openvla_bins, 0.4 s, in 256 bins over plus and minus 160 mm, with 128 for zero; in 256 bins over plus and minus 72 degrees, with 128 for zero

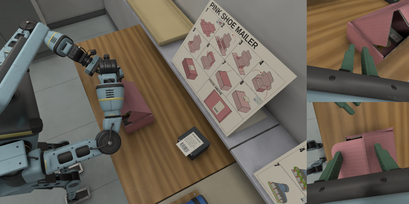R -207 -99 1127, -9 22 97, 88 -44 18, 66. L -251 -152 1237, 81 52 28, -34 80 -50, 15. Base. Camera 1905, 0 -55 -84

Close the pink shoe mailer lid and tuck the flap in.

128 128 128 128 128 128 153 184 125 162 143 133 149 24 128 128 128
